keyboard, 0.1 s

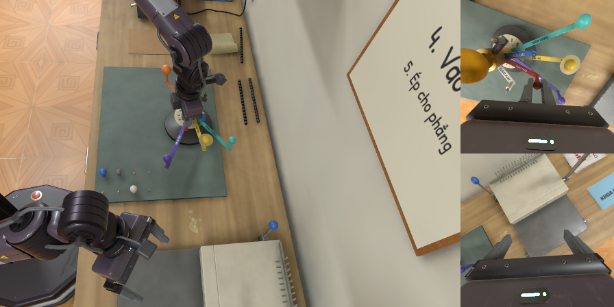R -46 704 140, 45 88 -16, -32 0 -95, 110. L 3 800 573, 0 100 0, 34 0 -94, 16. Base. Camera 984, 14 85 50, 99 -16 0

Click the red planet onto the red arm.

L> r2 x16
